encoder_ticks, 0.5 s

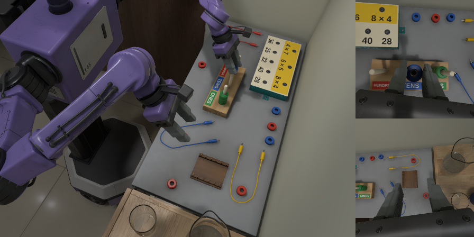R joints 114 59 97 116 53 106 17, 518 -202 355, 56 7 -83, 12 -99 0, 48. L joints 132 51 41 117 66 55 42, 553 217 152, 50 -8 -86, -17 -99 0, 31. Torso joints 721. Camera 629 -547 974, -19 49 -85, 93 38 1
3344,2717,3149,3364,2653,3253,2245,48,3552,2631,2514,3378,2793,2672,2528,31,721

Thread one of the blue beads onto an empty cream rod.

3344,2717,3149,3364,2653,3253,2245,48,3422,2602,2494,3354,2649,2586,2674,0,721
